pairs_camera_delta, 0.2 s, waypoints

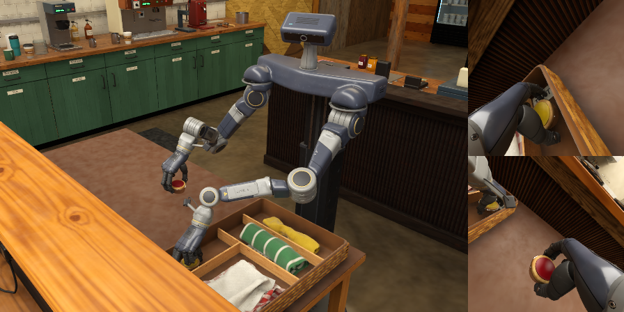R -220 118 1605, 0 90 44, -71 31 -63, 47, tips 14 11 124, 24 73 126, 6 72 125, -10 41 60, -21 40 55. L -150 361 1396, 9 93 35, 72 -31 63, 80, tips 15 -1 124, 23 -98 125, 6 -92 125, -10 -40 64, -21 -39 59. Base. Camera 964, 0 -90 -44

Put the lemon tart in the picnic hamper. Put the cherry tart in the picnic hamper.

R: position x=+0 y=+0 z=+0 grip=-15 thumb thumb_x=+0 thumb_y=+5 thumb_z=+0 index index_x=+0 index_y=-3 index_z=+0 middle middle_x=+0 middle_y=-1 middle_z=+0 ring ring_x=+0 ring_y=+0 ring_z=+1 little little_x=+0 little_y=+0 little_z=+0 | L: position x=+0 y=+0 z=+0 grip=-2 thumb thumb_x=+0 thumb_y=+0 thumb_z=+0 index index_x=+0 index_y=+5 index_z=+0 middle middle_x=+0 middle_y=-1 middle_z=+0 ring ring_x=+0 ring_y=+0 ring_z=+1 little little_x=+0 little_y=+0 little_z=+1 | base forward=+0 left=+0 turn_left=+0.0
